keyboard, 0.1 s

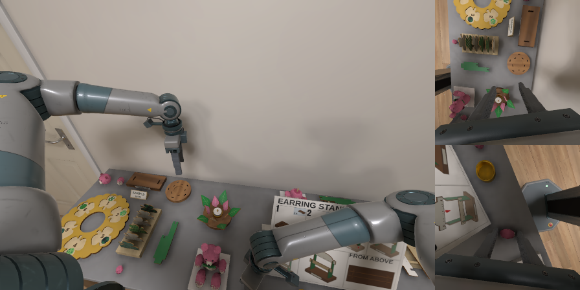R 124 726 183, 0 100 -1, -67 0 -74, 52. L -156 481 504, 0 100 0, -7 0 100, 63. Base. Camera 746, 0 60 80, 100 0 0

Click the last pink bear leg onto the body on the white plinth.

-
